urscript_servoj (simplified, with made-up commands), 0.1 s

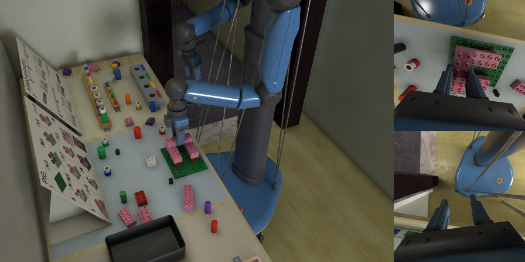R joints -4 -55 141 0 -97 -1, 73 -216 87, -19 -2 -98, -9 100 0, 46. L joints -30 -6 111 0 -105 15, 351 57 65, 0 0 -100, 26 97 0, 30. Torso joints 701. Base. Camera 958 941 1056, -46 -59 -67, -79 61 0
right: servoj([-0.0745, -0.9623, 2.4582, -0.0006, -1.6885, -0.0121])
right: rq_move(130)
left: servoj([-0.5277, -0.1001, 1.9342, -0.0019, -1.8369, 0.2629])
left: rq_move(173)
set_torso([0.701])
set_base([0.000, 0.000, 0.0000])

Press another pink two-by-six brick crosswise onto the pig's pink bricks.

right: servoj([-0.0730, -0.9644, 2.4647, -0.0006, -1.6930, -0.0135])
left: servoj([-0.5309, -0.1071, 1.9426, -0.0023, -1.8354, 0.2656])
left: rq_move(133)
set_torso([0.700])
set_base([0.000, 0.000, -0.0003])
